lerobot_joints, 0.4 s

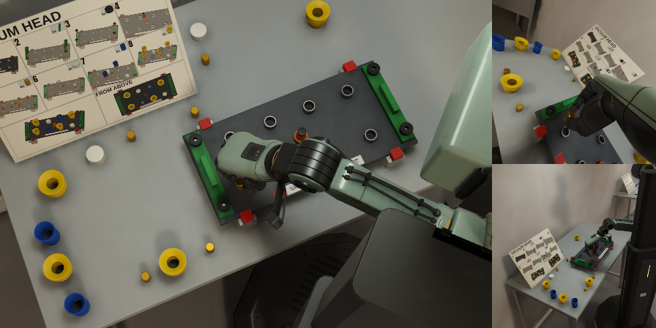R joints -91 -24 129 -6 -68 10, 72 332 984, -1 0 -100, 14 99 0, 3, tips 20 41 148, 22 73 150, 8 53 78, -14 50 70. Torso joints 837. Base. Camera -296 164 2245, 30 13 -94, 41 -91 1
{"j1.pos": -91.3, "j2.pos": -24.3, "j3.pos": 128.7, "j4.pos": -5.7, "j5.pos": -67.6, "j6.pos": 9.8, "grip.pos": 3, "thumb_x.pos": 19.5, "thumb_y.pos": 40.7, "thumb_z.pos": 148.4, "index_x.pos": 21.6, "index_y.pos": 72.8, "index_z.pos": 150.3, "middle_x.pos": 8.0, "middle_y.pos": 53.0, "middle_z.pos": 78.1, "ring_x.pos": -13.5, "ring_y.pos": 49.7, "ring_z.pos": 69.8, "t1.pos": 837.1, "forward.pos": 0.0, "left.pos": 0.0, "turn_left.pos": 0.0}

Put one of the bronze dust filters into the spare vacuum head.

{"j1.pos": -84.6, "j2.pos": -26.6, "j3.pos": 124.3, "j4.pos": -2.6, "j5.pos": -60.8, "j6.pos": 4.3, "grip.pos": 0, "thumb_x.pos": 20.5, "thumb_y.pos": 52.2, "thumb_z.pos": 145.2, "index_x.pos": 23.2, "index_y.pos": 61.1, "index_z.pos": 146.8, "middle_x.pos": 8.0, "middle_y.pos": 54.0, "middle_z.pos": 76.1, "ring_x.pos": -13.5, "ring_y.pos": 50.6, "ring_z.pos": 67.8, "t1.pos": 837.1, "forward.pos": 0.1, "left.pos": 0.0, "turn_left.pos": 0.0}
